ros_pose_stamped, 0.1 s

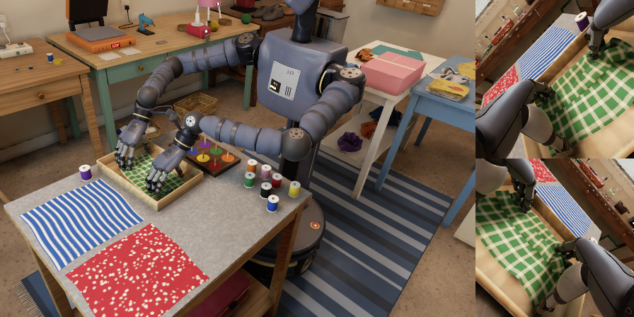R 625 -211 798, 2 1 -100, 94 34 2, 96, tips 15 -13 123, 22 103 125, 4 107 125, -13 104 122, -28 102 103. L 624 -51 799, 1 0 -100, -99 11 -1, 96, tips 15 13 123, 21 -99 125, 4 -104 125, -12 -100 122, -28 -100 105. Base. Camera 1101 669 1525, -61 -53 -59, -69 72 7
right_pose: {position: {x: 0.6249, y: -0.2107, z: 0.7982}, orientation: {x: 0.574, y: 0.819, z: 0.010, w: 0.007}}
right_gripper: {position: 0.0960}
right_thumb: {thumb_x: 0.0154, thumb_y: -0.0133, thumb_z: 0.1226}
right_index: {index_x: 0.0216, index_y: 0.1035, index_z: 0.1250}
right_middle: {middle_x: 0.0035, middle_y: 0.1067, middle_z: 0.1252}
right_ring: {ring_x: -0.0125, ring_y: 0.1041, ring_z: 0.1219}
right_little: {little_x: -0.0281, little_y: 0.1020, little_z: 0.1033}
left_pose: {position: {x: 0.6239, y: -0.0508, z: 0.7989}, orientation: {x: -0.668, y: 0.744, z: -0.005, w: 0.003}}
left_gripper: {position: 0.0960}
left_thumb: {thumb_x: 0.0153, thumb_y: 0.0126, thumb_z: 0.1229}
left_index: {index_x: 0.0211, index_y: -0.0995, index_z: 0.1254}
left_middle: {middle_x: 0.0037, middle_y: -0.1041, middle_z: 0.1248}
left_ring: {ring_x: -0.0124, ring_y: -0.0998, ring_z: 0.1218}
left_little: {little_x: -0.0282, little_y: -0.0996, little_z: 0.1047}
base: {forward: 0.0000, left: 0.0000, turn_left: 0.000}

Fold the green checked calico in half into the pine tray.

right_pose: {position: {x: 0.6285, y: -0.2106, z: 0.7962}, orientation: {x: 0.574, y: 0.819, z: 0.010, w: 0.006}}
right_gripper: {position: 0.0957}
right_thumb: {thumb_x: 0.0154, thumb_y: -0.0156, thumb_z: 0.1218}
right_index: {index_x: 0.0215, index_y: 0.1055, index_z: 0.1250}
right_middle: {middle_x: 0.0037, middle_y: 0.1112, middle_z: 0.1248}
right_ring: {ring_x: -0.0125, ring_y: 0.1059, ring_z: 0.1219}
right_little: {little_x: -0.0281, little_y: 0.1030, little_z: 0.1033}
left_pose: {position: {x: 0.6270, y: -0.0516, z: 0.7949}, orientation: {x: -0.668, y: 0.744, z: -0.003, w: 0.001}}
left_thumb: {thumb_x: 0.0153, thumb_y: 0.0116, thumb_z: 0.1239}
left_index: {index_x: 0.0211, index_y: -0.1020, index_z: 0.1255}
left_middle: {middle_x: 0.0037, middle_y: -0.1079, middle_z: 0.1249}
left_ring: {ring_x: -0.0126, ring_y: -0.1025, ring_z: 0.1217}
left_little: {little_x: -0.0282, little_y: -0.1004, little_z: 0.1042}
